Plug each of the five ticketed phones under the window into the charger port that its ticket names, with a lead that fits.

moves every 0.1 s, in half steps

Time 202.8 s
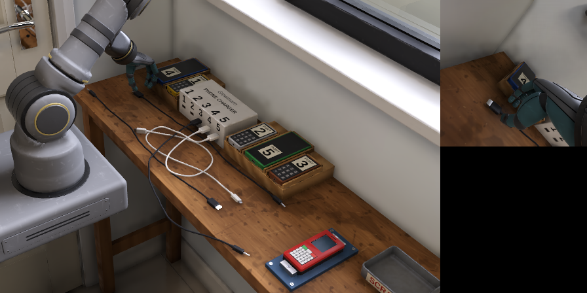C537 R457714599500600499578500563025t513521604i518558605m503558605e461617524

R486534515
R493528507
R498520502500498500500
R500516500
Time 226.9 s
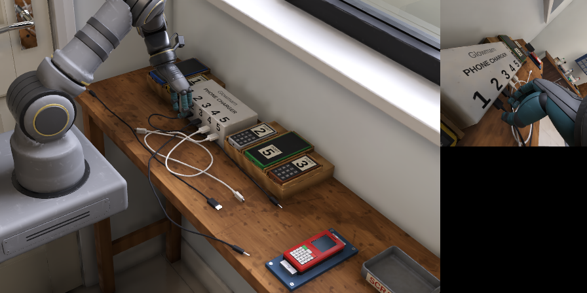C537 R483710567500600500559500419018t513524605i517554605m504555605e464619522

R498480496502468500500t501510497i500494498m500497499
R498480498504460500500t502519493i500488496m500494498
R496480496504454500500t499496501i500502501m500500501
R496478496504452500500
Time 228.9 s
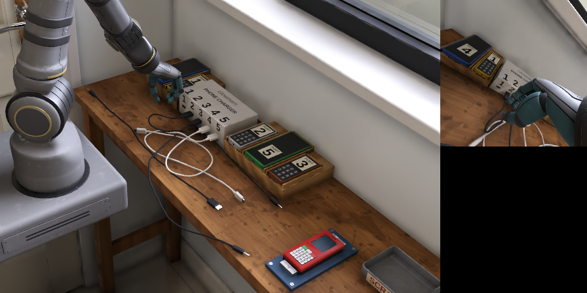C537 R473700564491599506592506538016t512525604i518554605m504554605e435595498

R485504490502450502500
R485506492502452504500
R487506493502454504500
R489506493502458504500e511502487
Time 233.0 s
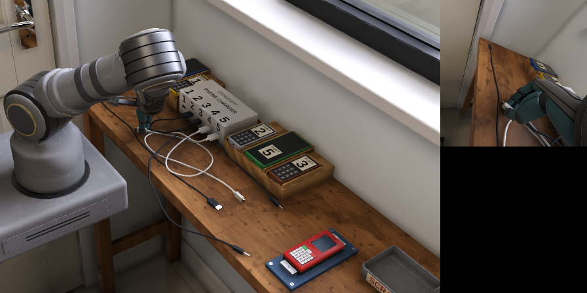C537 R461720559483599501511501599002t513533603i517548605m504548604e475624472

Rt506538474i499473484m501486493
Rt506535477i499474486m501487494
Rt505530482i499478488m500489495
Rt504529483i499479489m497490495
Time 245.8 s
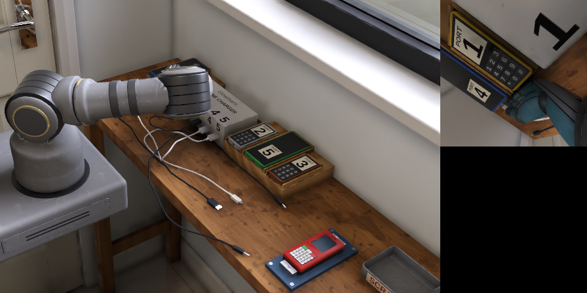C537 R463713602459500591494600497001t511535603i518547605m507549605e489650490

R508498505497500506500m497486493
R508498505497500506500
R508498505497500506500t510534477m499483491
R506498503m504482489
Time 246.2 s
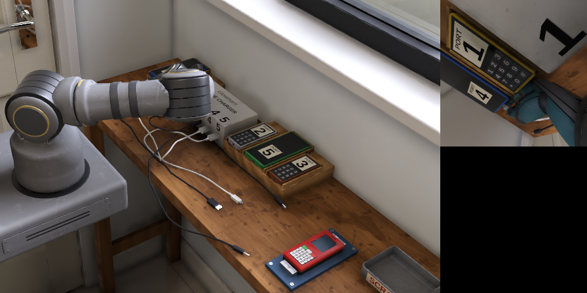C537 R464713603458501591491599495001t509535602i517547605m500549606e489651490

hold
R504498502500502502500
hold
hold
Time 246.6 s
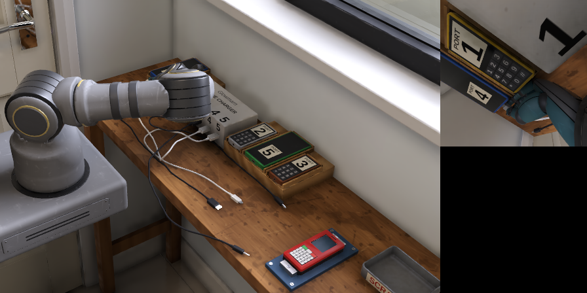C537 R464713603459501591490599494001t510535603i517547605m502549605e489651490

hold
Rt512540468i499469480m503480488
Rt512541465i499468478m503479487
R506498503498500500500t513541465
R508498505496500500500
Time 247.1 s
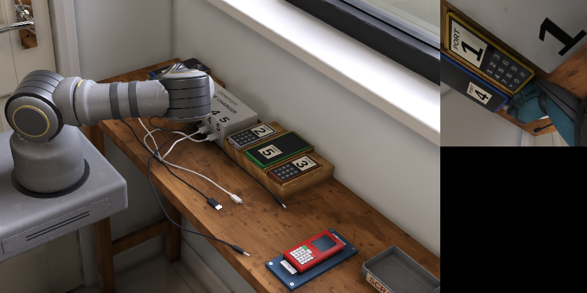C537 R464713603459501591490599494000t509536602i517547605m503549605e489651490

R508498505500500504500
R508498505505502511500
R510498505503502510500
R510498505499502506500
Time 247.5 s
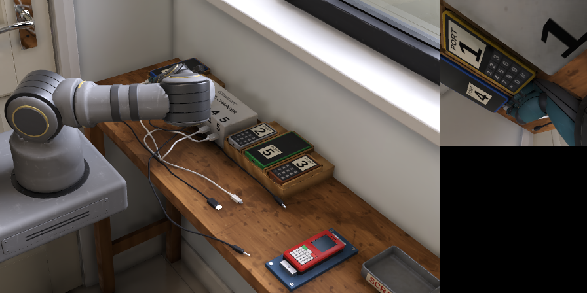C537 R464713603459499591486599494000t509536602i517547605m503549605e489654490

hold
hold
hold
R506498503500502500500
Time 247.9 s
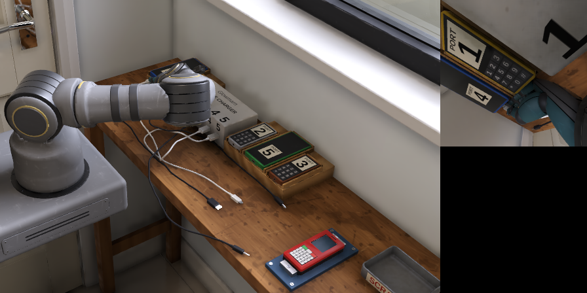C537 R464713603458500591485599493000t509536602i517547605m503550605e489654490

R504498500
R498498498
R494498495
R487498491
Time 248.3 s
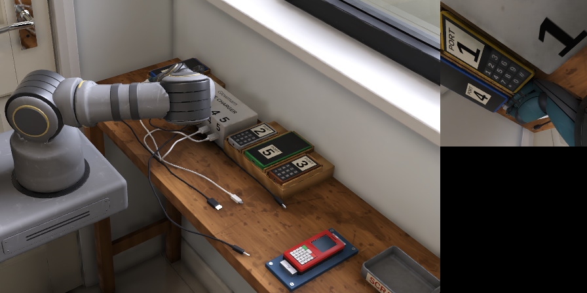C537 R464713603459501591485599493000t510535602i517547605m503549605e489653490

R481498486500498500500
R483496486497492494500t512537472i499470482m501481489
R487496489493484487500t511533479i499474486m501483491
R493496491492476481500t510531480i499475486m501484491
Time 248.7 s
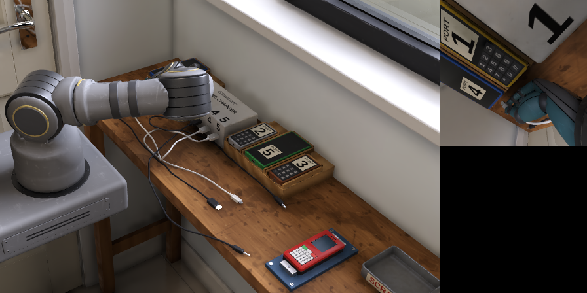C537 R461712601455504589490599490000t515535603i517549606m503547605e489650490

R495496491490474477500i499473485
R495494491488472475500
R495494491488470475500t501531480i499472484m502491494
R493494491489468473500t493526484i500471483m501496498
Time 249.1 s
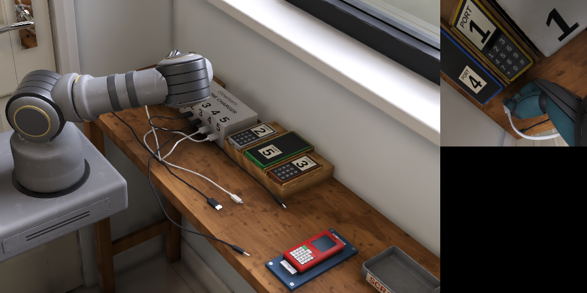C537 R459712599444515581504599484000t528542599i516548606m504535598e488645493

R493496489489468473500t491522487i500475487m500501502
R491496487487468473500t490504499i500493497m500504504
R491498487487468473500t491503500i500495498m500502502
R489498489487468473500t492508496i499490494m500499500
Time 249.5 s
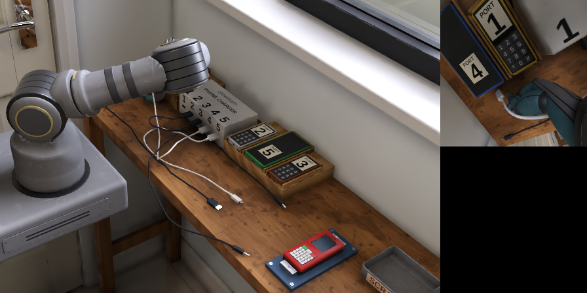C537 R458712597434530569522596480000t526554594i516535601m504538601e486640497

R489500489489468473500t492512491i499485490m500495497
R489502489489468473500t493515488i499482488m501494497
R489502489489468471500t494518484i499480485m500494496
R489504489487468471500t494519483i499480485
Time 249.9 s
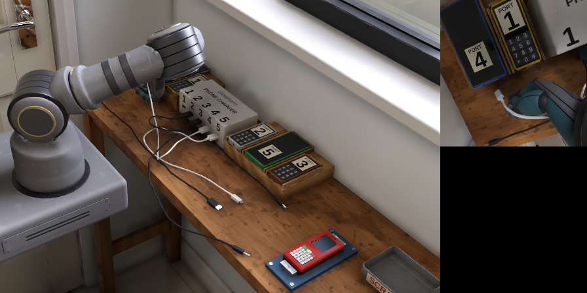C537 R455713594428547552542588480000t527557592i517533599m504531597e484636502

R489506489487468473500
R491508491489470473500m500499500
R495506493490476479500
R496504498
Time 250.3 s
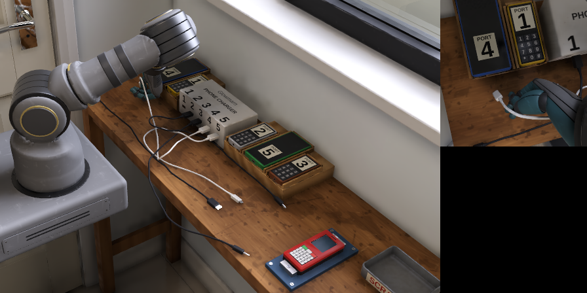C537 R454715593429559537557580482000t527557592i517533599m504530596e481632507

hold
hold
hold
hold
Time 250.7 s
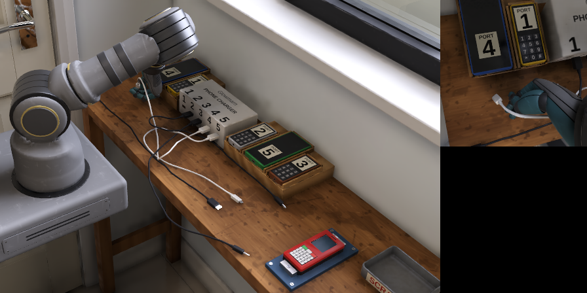C537 R454715593429561535559579482000t527557592i517533599m504530596e480632508

hold
hold
hold
hold
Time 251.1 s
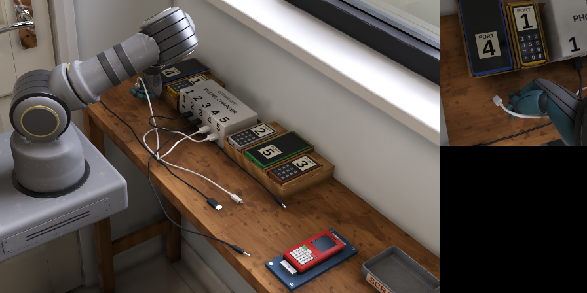C537 R454715593429561535559579482000t527557592i517533599m504530596e480632508

hold
Rt496517485
Rt495512491i500486490m500503502
Rt491493505i500502500m499513506
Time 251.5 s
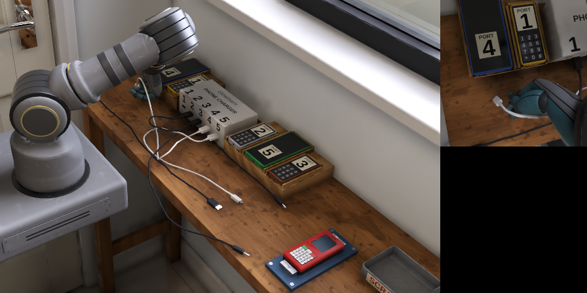C537 R454715593429561535559579482000t527557593i516533599m504531598e480632508

Rt487472511i501518505m499522508
Rt487468511i501521505m499521506
Rt487470510i501519505m500514503
hold
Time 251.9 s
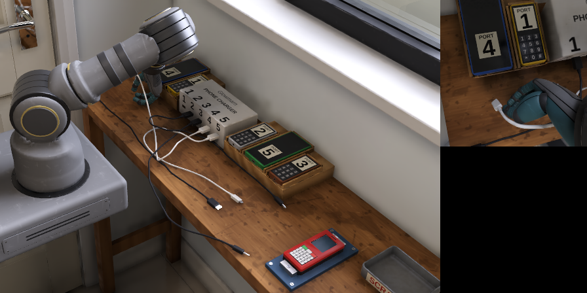C537 R454715593429561535559579482005t519534602i517549604m503553605e480632508

hold
hold
R502498498498500496500
R502498498495498489500
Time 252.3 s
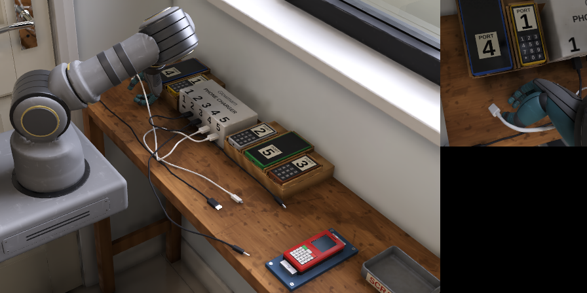C537 R454715593429562535559578482019t513524604i517555605m503555605e480631508

R504498496490498479500
R504498496487498471500
R507496495483498464500
R509494493482496460500
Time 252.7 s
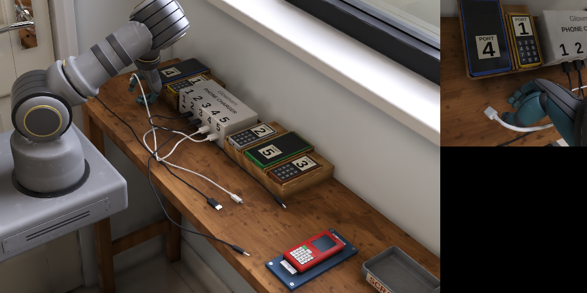C537 R455715592438572530569569478019t513524604i517555605m503555605e476626513

R509494493480496456500
R511494495480496456500
R509492495480496456500
R509492495480496456500
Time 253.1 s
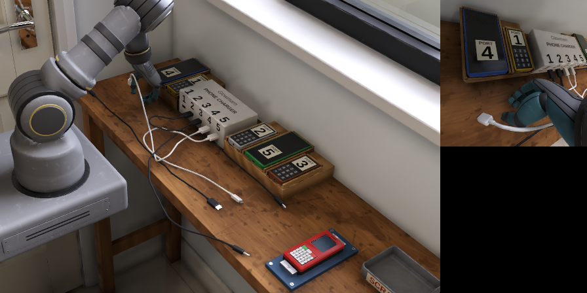C537 R457715591457588520584547473019t513524604i517555605m503555605e468621520

R507492495480496454500
R509492495480498454500
R509490495482498456500
R509490495482498458500
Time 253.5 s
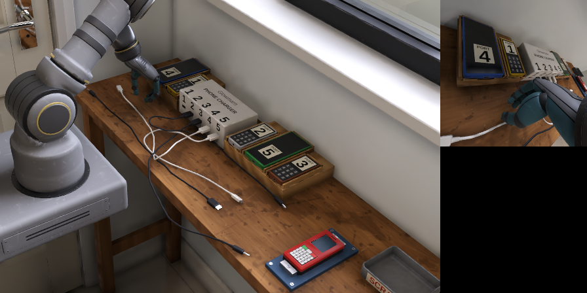C537 R459714589483598508594518471019t513524604i517555605m503555605e461620527

R505492494483496464500
R504494496487496471500
R500488496492498479500
R496478496
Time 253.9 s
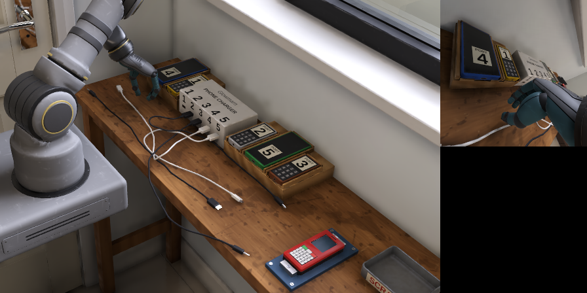C537 R460713589499600501596501472019t513524604i517555605m503555605e456621532

R490472495498500496500
R484472496
R486478499
R490486499
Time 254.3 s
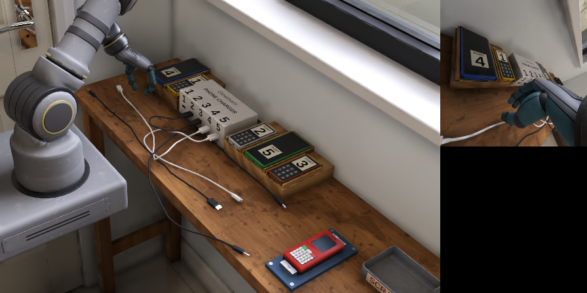C537 R458709588500600500596500472019t513524604i517555605m503555605e454619531

hold
hold
hold
R500488500
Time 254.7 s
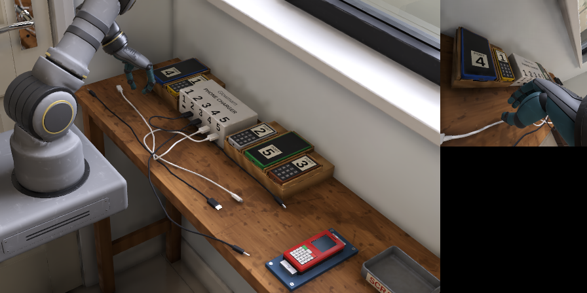C537 R457708588500600500596500472019t513524604i517555605m503555605e454618531

R500478500
R498468504500496500500
R495466508500488500500i500501500
R491472513500476500500t500506498i500497499m500498499
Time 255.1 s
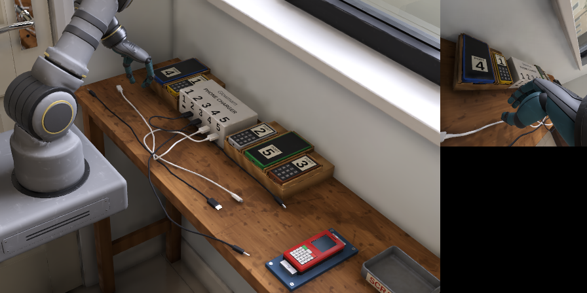C537 R456704589500600500597500475019t513524604i517555605m503555605e453616530

R486478519500466500500t499501500i500499500m500499500
R482488522500460500500t500509498i500495499m500497499
R479494526500456500500t502518494i500489496m500494498
R477498526500456500500t503525489i500484494m500491497
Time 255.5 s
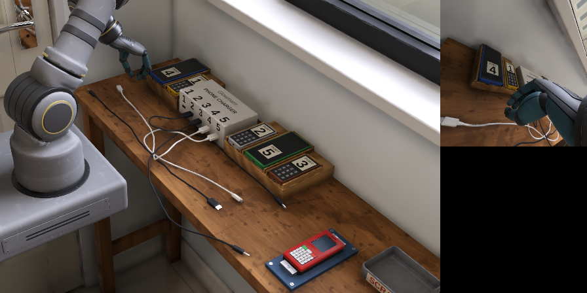C537 R454702592500600500600500494005t513533602i517549603m503552604e452614529

R477500528500454500500t499491503i500505502m500503502
R477504526500454500500t499485505m500506502
R477506526500454500500m500506502
R480510524500454500500
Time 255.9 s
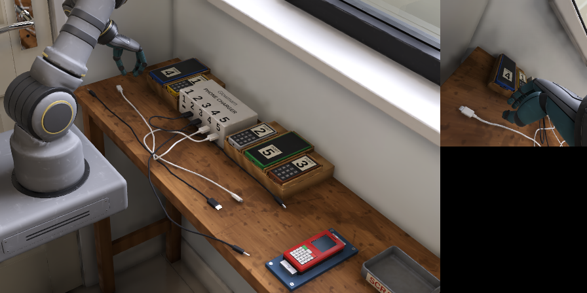C537 R450702598500600499597500523015t513526604i517554605m503554605e452614528

R480514522500454502500
R482520520502454502500
R486524519502454502500
R488528517502456500500
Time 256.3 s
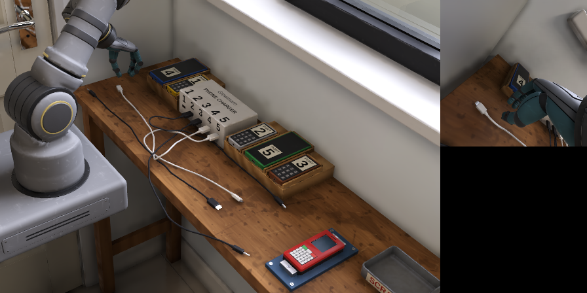C537 R447706601500600500588500547017t513524605i517554605m503554605e453614528

R488530515500462500500
R489530513500472500500
R491528511500482500500
R495520508
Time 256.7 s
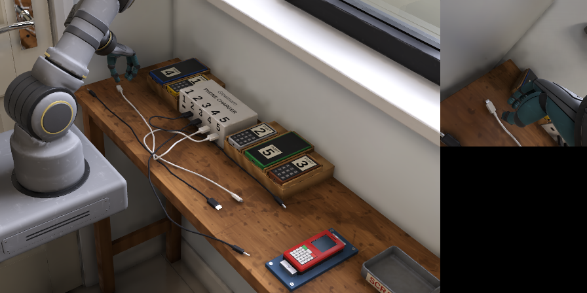C537 R445710603500600500580500560017t513524605i517554605m503554605e454616529

hold
hold
R500500498
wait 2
R495506508
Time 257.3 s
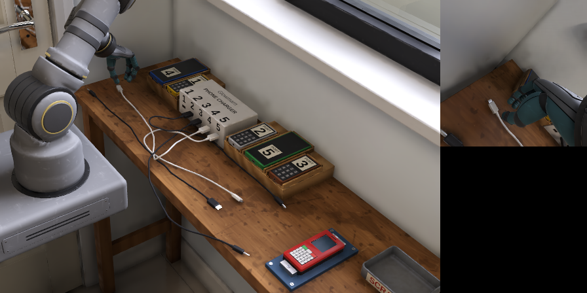C537 R444712604500600500579500561017t513524605i517554605m503554605e454617530

R488514517
R486528521e503530528
R486534519
R491534511
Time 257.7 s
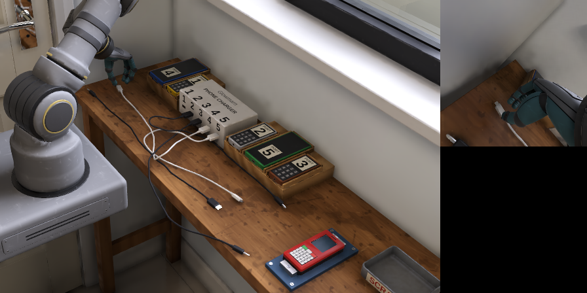C537 R442715607500600500579500561017t513524605i517554605m503554605e454621534

R495526506
R500520500
R502514498
R502510498
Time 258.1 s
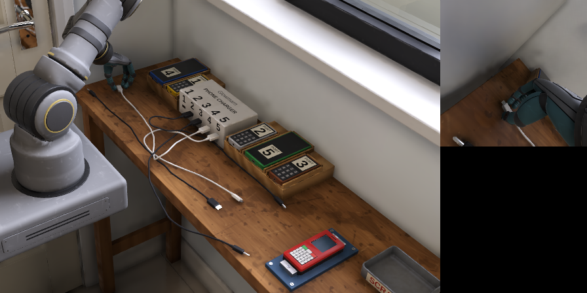C537 R442719607500600500579500561017t513524605i517554605m503554605e454624536

hold
hold
Rt500503500i500497500m500497500
Rt500506500i500495500m500495500
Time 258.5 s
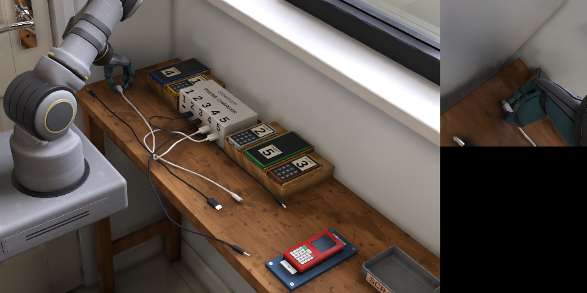C537 R442720607500600500579500561017t513524605i517554605m503554605e454624536

hold
Rt502521492i500487495m500494497
Rt505538479i499476488m501488494
Rt506540475i498474485m501487493
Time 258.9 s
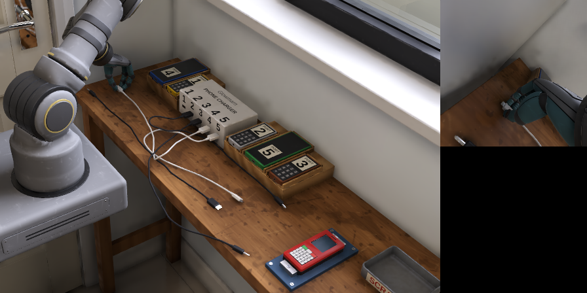C537 R441720607500600500579500561007t512529604i518549605m503549604e454624536

Rt506536479i498476487m500488494
R502500498500498500500t506534480
Rt505531482i498479489
Rt505527487i498482492m501491496
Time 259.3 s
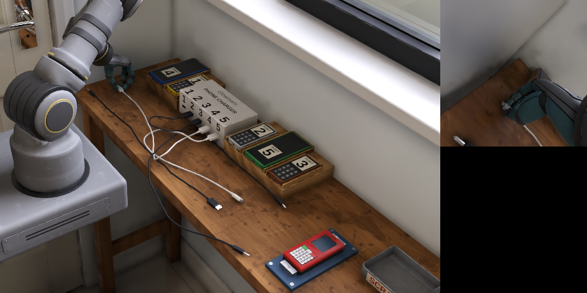C537 R442720607500600500579500562006t512530604i518549605m502549604e454624536

Rt504522490i499485493m502493497
Rt503519493i498488495m502494498
Rt503516494i496490496m501495498
Rt503514495i497491497
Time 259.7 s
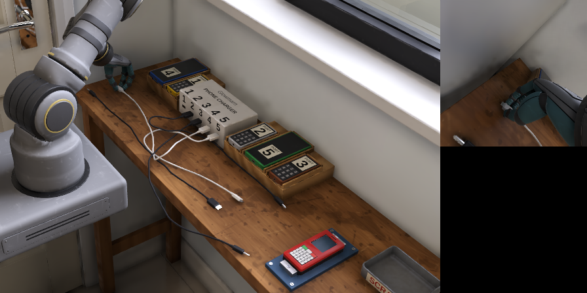C537 R442720607500600500579500562007t512529604i519549605m504550605e454624536

hold
Rt504519493i499487495m500493497
Rt504522490i499485493m500492496
R502498498t504524490i498484493
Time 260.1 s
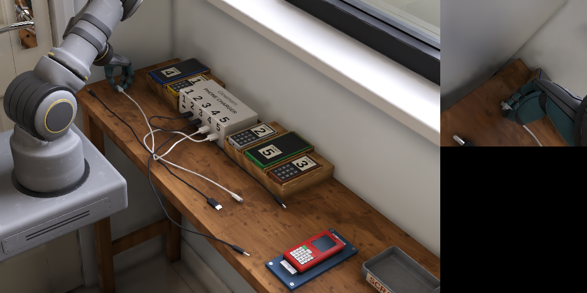C537 R442720607500600500579500562007t513529604i519549605m503549605e454624536

R502490498i498484493m500491496
R504482496t504525489
R505476494i500483493
R505474492t503524490i498484493m501493497
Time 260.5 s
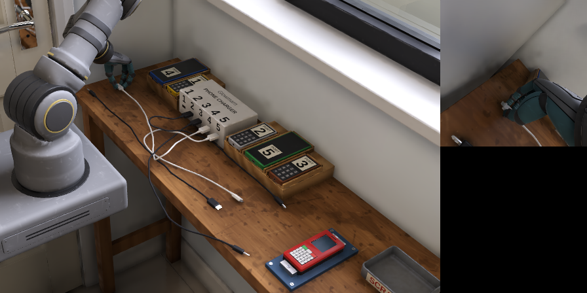C537 R442718607500600500579500562007t513529604i518549605m503548604e454622535

R505474494t503522491i499485494
R505474494t502520492i502487495m501495498
R505474494t501518493i502488495m501496498
R507474493t500516494i501489495m501496498
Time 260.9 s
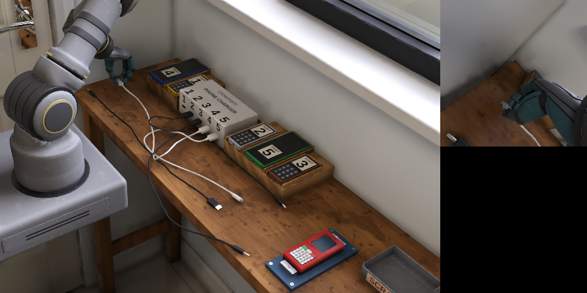C537 R442714606500600500579500562007t514529604i517549605m503548604e454620533

R507474493t500514495i500490496m500496498
R507474493i500489496
R507474493t501519493i499487495m500494497
R507474493500502500500t502521491i499485494m500493497
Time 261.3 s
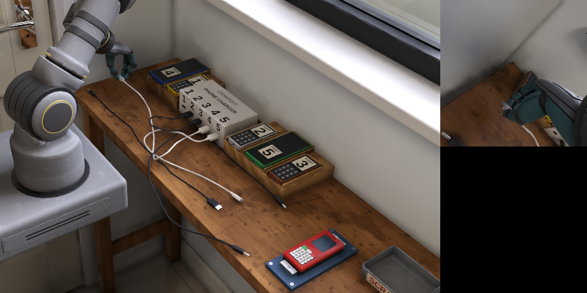C537 R443710605500600500579500562007t513529604i517549605m503549605e454617530

R507476491
R509476489500510500500
R511478489500520500500t502521492
R511478489500532500500
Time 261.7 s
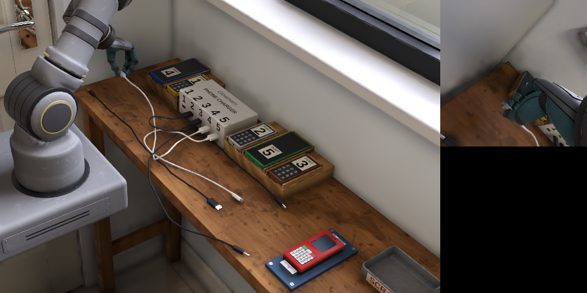C537 R445706604500600500582500558007t513529604i516549605m503549604e453614528

R511480489500540500500
R513480487500544500500t501519493i501487495
R514482485500546500500t501517494i501488496m501495498
R514484483500548498500t501516494i500490496
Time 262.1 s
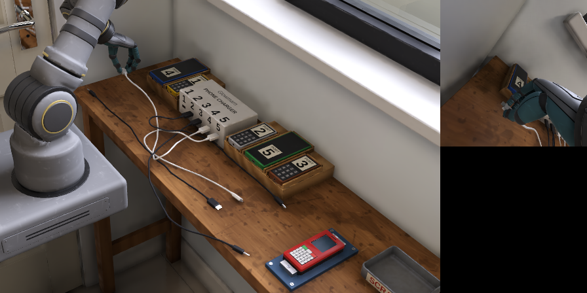C537 R446703602500600500593500538007t512529605i518549605m503549605e452614529

R516486483500548498500t501514495i499491497m501496498
R518488482500548498500t501512496i499493497m500497498
R520492482500548498500t500511497
R520494482500548500500t501512496i500492497m500496498e503516512
